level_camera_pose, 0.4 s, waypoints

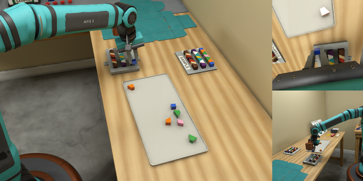R -14 690 841, 16 99 3, -95 16 -26, 18. Camera 758, 0 73 69, 100 0 0
R497673460516599503405516474018

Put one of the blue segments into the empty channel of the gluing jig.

R495675466517598504404518477013
